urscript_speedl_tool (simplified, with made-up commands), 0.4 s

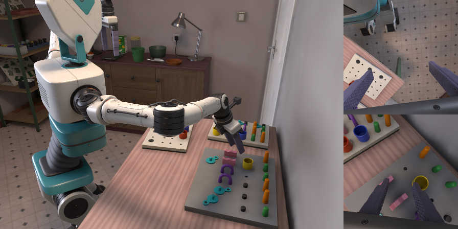R 273 653 994, 40 89 20, 45 0 -89, 54. L -304 341 1386, 0 100 0, -56 0 83, 128. Camera 1555, 0 45 89, 100 0 0

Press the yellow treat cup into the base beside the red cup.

right: speedl(in_tool([0.039, 0.125, 0.027, -0.02, 0.01, 0.05]), a=5)
right: rq_move(148)
left: speedl(in_tool([0.000, 0.000, 0.000, 0.00, 0.00, 0.00]), a=5)
left: rq_move(0)
